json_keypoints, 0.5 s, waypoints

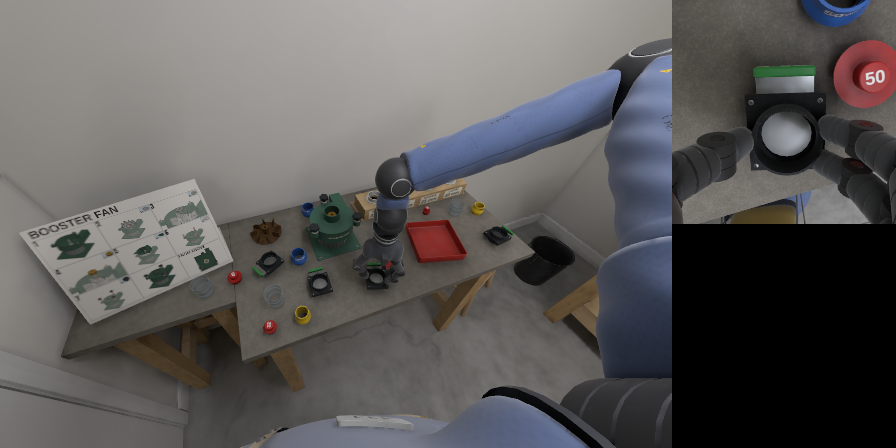R 537 -210 854, 0 1 -100, -22 -98 -1, 47, tips 0 -35 176, 15 35 178, -15 34 178. Base. Camera 136 -19 1536, 68 -11 -73, -16 -99 0
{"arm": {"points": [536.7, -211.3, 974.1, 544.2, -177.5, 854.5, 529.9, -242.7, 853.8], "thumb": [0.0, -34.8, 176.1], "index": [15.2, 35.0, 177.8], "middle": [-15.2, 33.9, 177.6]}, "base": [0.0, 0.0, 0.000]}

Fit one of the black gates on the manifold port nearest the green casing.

{"arm": {"points": [590.6, -241.0, 1045.9, 609.2, -221.7, 926.1, 573.7, -259.4, 925.7], "thumb": [0.0, -15.1, 170.2], "index": [15.2, 19.9, 174.0], "middle": [-15.2, 19.0, 173.6]}, "base": [0.1, 0.2, 0.000]}
